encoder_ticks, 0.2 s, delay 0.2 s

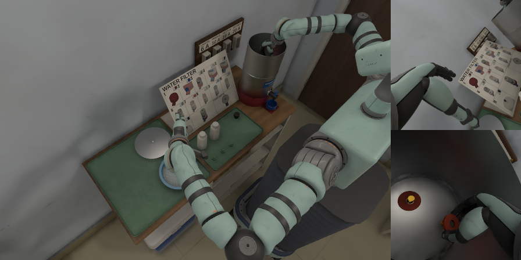R joints 80 66 -76 97 97 -87 85, 528 -259 1043, -25 -4 -97, 96 -14 -25, 32, tips 12 15 105, 18 60 105, 3 61 106. L joints -25 91 24 111 143 -33 -39, 429 391 1135, 40 -29 -87, -71 50 -49, 81, tips 13 11 103, 18 -89 104, 4 -89 105. Torso joints 324. Base. Camera 31 680 1870, 41 -37 -83, -67 -75 0
2953,2796,1185,3157,3152,1054,3014,32,12,15,105,18,60,105,3,61,106,1767,3078,2322,3312,3674,1669,1603,81,13,11,103,18,-89,104,4,-89,105,324,0,0,2048

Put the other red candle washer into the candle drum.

2943,2792,1183,3156,3137,1065,3016,18,12,24,103,17,56,104,4,57,105,1768,3078,2321,3312,3675,1669,1603,81,13,11,103,18,-89,104,3,-89,106,324,0,0,2048
